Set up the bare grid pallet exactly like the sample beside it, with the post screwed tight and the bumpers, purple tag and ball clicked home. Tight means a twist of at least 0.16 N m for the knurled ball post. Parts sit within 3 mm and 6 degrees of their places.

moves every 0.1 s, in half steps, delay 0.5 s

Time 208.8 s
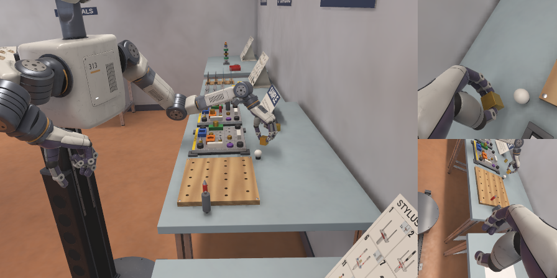C523 R422584405500600501554499584040t515520624i524574626m506574625r490540566l478539559e332526391 L548632563500600500415501553022t515471624i524434625m507434624r490457556l478458551e453608605

L411492567500478502500
L411494567500478502500
L411496567500478500500
L409498570500478500500
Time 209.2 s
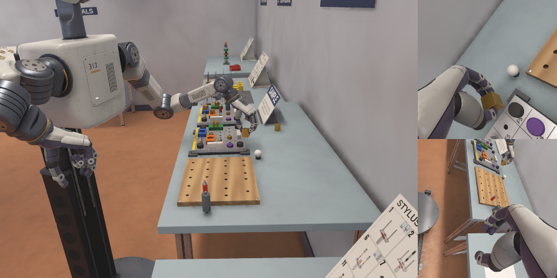C523 R422584405500600501554499584040t515520624i524574626m506574625r490540566l478539559e332526391 L530628577501600500408501540022t515471624i524434625m507434624r490457556l478458551e434609615

L409502570500478502500
L409504568500478502500
L418510562500480502500t504473490
L431518553500484502500e417494467
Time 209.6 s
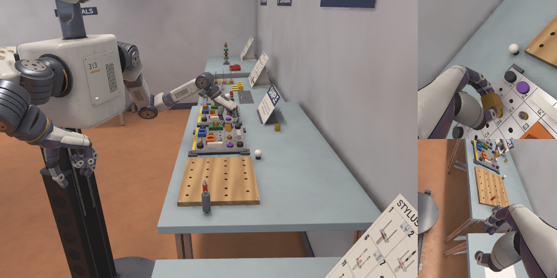C523 R422584405500600501554499584040t515520624i524574626m506574625r490540566l478539559e332526391 L512626590501600500403501526022t515472624i524434625m507434624r490457556l478458551e413610618

L452526537500488502500e441498468
L479530516e467502478
L494526503
hold
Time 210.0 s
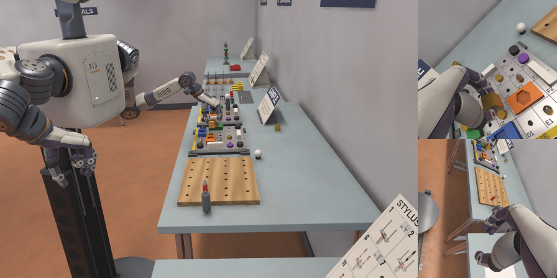C523 R422584405500600501554500584040t515520624i524574626m506574625r490540566l478539559e332526391 L493626603501600500401501510022t515472624i524435625m507434624r490457556l478458551e391608615

hold
L500498500
hold
hold
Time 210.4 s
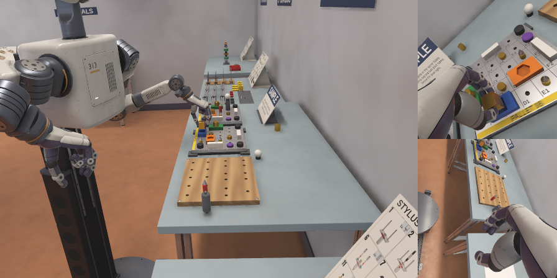C523 R422584405500600500554500584040t515520624i524574626m506574625r490540566l478539559e332526391 L485632610500600500400500503022t516472624i524434625m507434624r490457556l478458551e383608610

L502502502502502500500
L503506506502504500500
L501506504
hold
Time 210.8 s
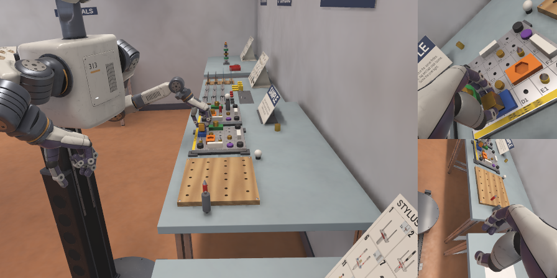C523 R422584405500600500554500584040t515520624i524574626m506574625r490540566l478539559e332526391 L485633610500600500400500504022t516472624i524434625m507434624r490457556l478458551e383608609

L500502498
L500502500
L500502500
hold
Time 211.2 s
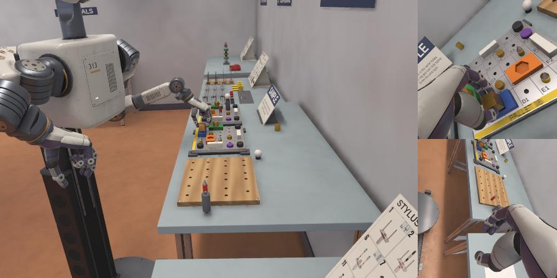C523 R422584405500600500554500584040t515520624i524574626m506574625r490540566l478539559e332526391 L485634610500600501400500505022t516472624i524434625m507434624r490457556l478458551e383607610

L500502500
L500502500
L500502500
L500504500
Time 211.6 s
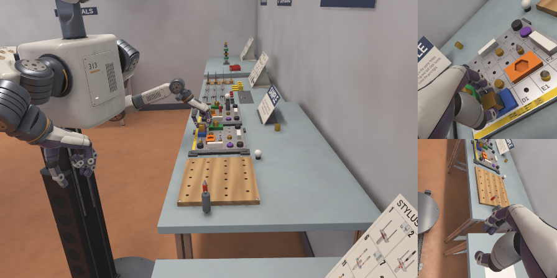C523 R422584405500600500554500584040t515520624i524574626m506574625r490540566l478539559e332526391 L485634610500600501400500505022t516472624i524434625m507434624r490457556l478458551e382607610

L500506500
L500508500
L500510500
hold
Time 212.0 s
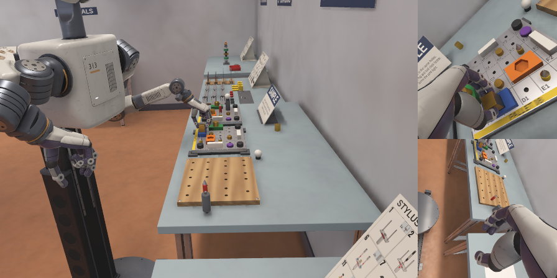C523 R422584405500600500554500584040t515520624i524574626m506574625r490540566l478539559e332526391 L485635610500600501400500505022t516472624i524434625m507435624r490457556l478458551e382608609

hold
Lt503475491i498512497m499511496
Lt501488497i499505499m499505498
Lt500501500i500499500m500499500
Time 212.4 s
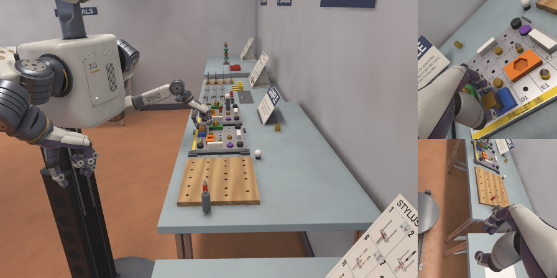C523 R422584405500600500554500584040t515520624i524574626m506574625r490540566l478539559e332526391 L485636610500600501400500505022t516472624i524434625m507435624r490457556l478458551e382608609

L500500500t500503500i500498500m500498500
Lt500504500i500496500m501496500
Lt500506500i500495500m500495500r500501502l500501501
Lt500504500r500502506l501502505
L500488500t499502500r500501504l500501503
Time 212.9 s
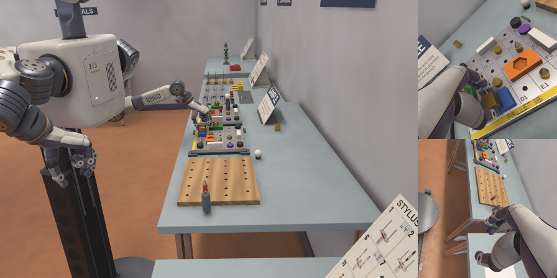C523 R422584405500600500554500584040t515520624i524574626m506574625r490540566l478539559e332526391 L485637610500600501400500505025t516473624i524433625m506433625r490457556l478458551e382608609

L500470500r500503504l501502504
L517458503500496500500r500502504l501502503
L548460507500488500500
L579470512500478500500t500503500i500497500m500497500l500500502
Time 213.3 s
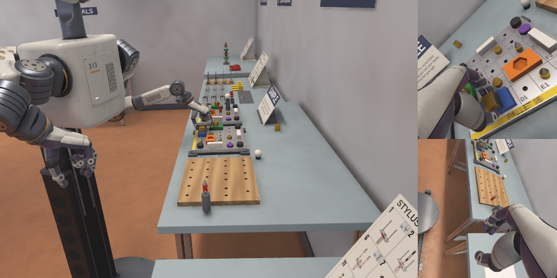C523 R422584405500600500554500584040t515520624i524574626m506574625r490540566l478539559e332526391 L485637610500600501400500505035t516478624i524428625m507428625r490458558l478459553e382608609

L601480516500472500500r500499502
L609488517500470500500
L609492517500470500500l500499501
L607494517502470500500
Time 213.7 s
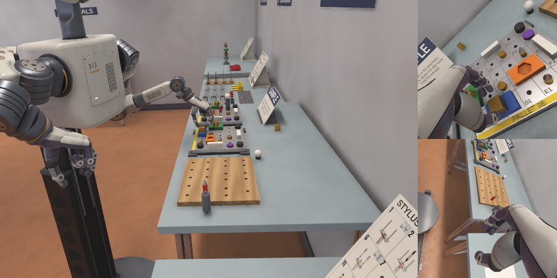C523 R422584405500600500554500584040t515520624i524574626m506574625r490540566l478539559e332526391 L489630611500600500400500502036t515479624i524428625m507428625r490461564l479462558e388608612

L609496517502468500500
L611498516500468500500
L611500516500468498500
L611502516502470498500
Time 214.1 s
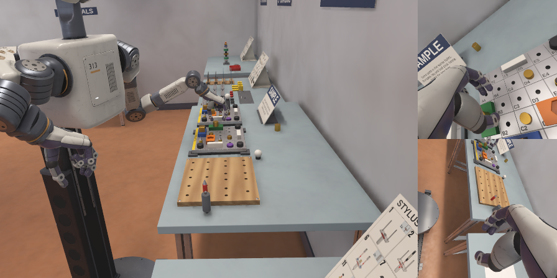C523 R422584405500600500554500584040t515520624i524574626m506574625r490540566l478539559e332526391 L510627615500600500402500481042t515482624i524425625m507425625r490460566l479461559e411612615

L609504517502470500500
L611504516500470500500
L608506515500470498500
L610510514502470498500
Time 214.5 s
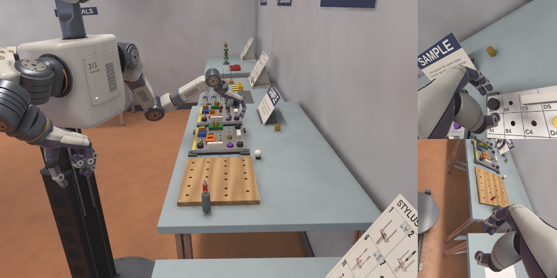C523 R422584405500600500554500584040t515520624i524574626m506574625r490540566l478539559e332526391 L532626619499600500408499460042t515482624i524425625m507425625r490460566l479461560e434610613

L608514515502468498500
L604518513500470498500
L589522510500476498500
L564526506502484500500
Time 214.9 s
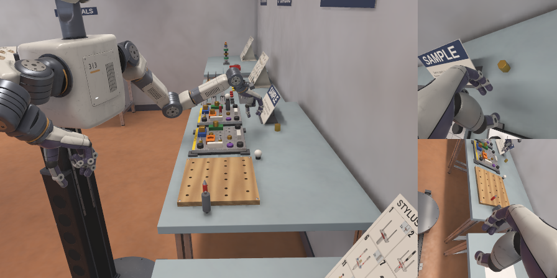C523 R422584405500600500554500584040t515520624i524574626m506574625r490540566l478539559e332526391 L555627623499600500419499441042t515482624i524425625m507425625r490460566l479461560e456605607

L533530502502492500500
L512526500
hold
hold
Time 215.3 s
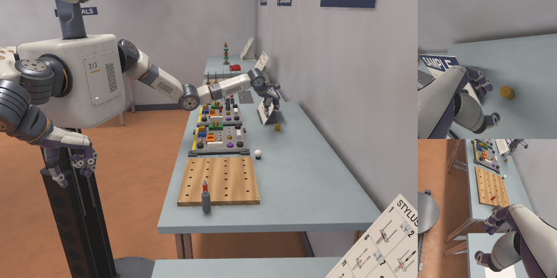C523 R422584405500600500554500584040t515520624i524574626m506574625r490540566l478539559e332526391 L575630626499600499433499426042t515482624i524425625m507425625r490460566l479461560e477592597

hold
hold
hold
L500526500500486498500
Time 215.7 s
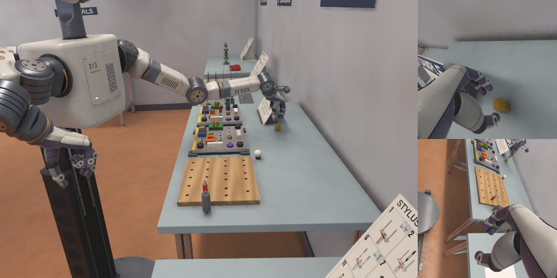C523 R422584405500600500554500584040t515520624i524574626m506574625r490540566l478539559e332526391 L580634627499600500436499424042t515482624i524425625m507425625r490460566l479461560e482587594

L500550500502476498500t500496500i500504500m500504500
L500556498502480500500t501493500i499504500m499503500l500500499
L502544500t500497500m500503500l501500500
L500524500t500491498i499505499m500504499r500500499l500500499
L498510500t500501500i501500500m500499500r500500501l500500501
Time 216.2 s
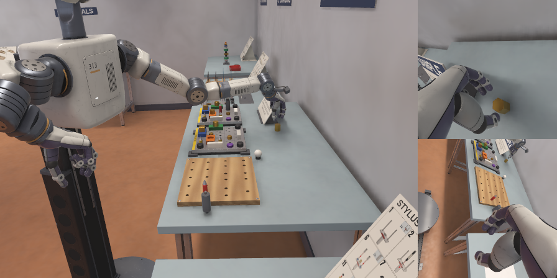C523 R422584405500600501554500584040t515520624i524574626m506574625r490540566l478539559e332526391 L580635627500600500436500423042t515482624i524425625m507425625r490460566l479461560e482587594

Lt500493499i500504500m500503500r500500499l500500499
Lt500499501m500504501r500500501l500500501
Lt500492501i500510500m500510501
Lt500498500i500501500m500500499
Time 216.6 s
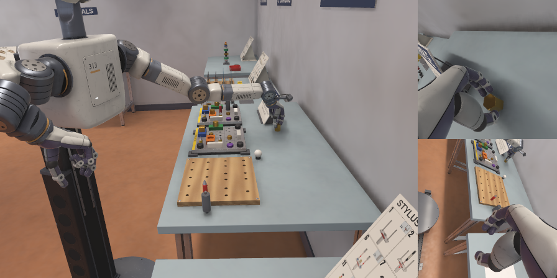C523 R422584405500600500554500584040t515520624i524574626m506574625r490540566l478539559e332526391 L580645627500600501445500416033t515477624i523429625m506428625r490460566l479461559e485585591

L500500500t501485495i499505498m500504497r500500497l501500498
Lt503474490i498510496m499509495
Lt503473489i498513495m499512495r500500497l501500497
Lt503473489i498516495m499514495r500500497l501500497
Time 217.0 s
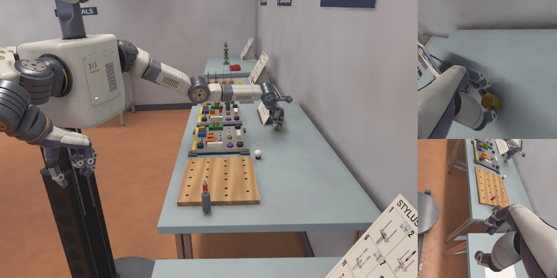C523 R422584405500600500554500584040t515520624i524574626m506574625r490540566l478539559e332526391 L580645627500600501445501416026t515473624i523432625m506432625r490460566l478461559e485585591

Lt503474490r500500497
Lr500500497l500500498
Lr500500497l500500498
hold
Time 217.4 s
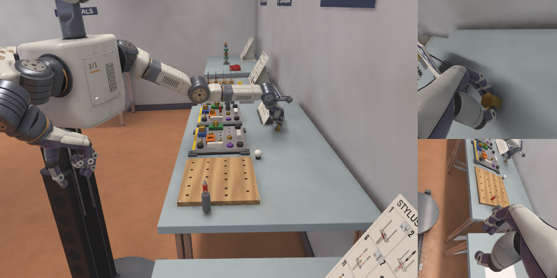C523 R422584405500600500554500584040t515520624i524574626m506574625r490540566l478539559e332526391 L580645627500600501445501416023t515470623i523433625m506432624r490460564l479461558e485585591

Lt502480493i499512497m500510497r500499497l500499498
L500488500t502482494i499511497m500509497l500499498
L500468500
L491448496500506500500r499499499l500499499
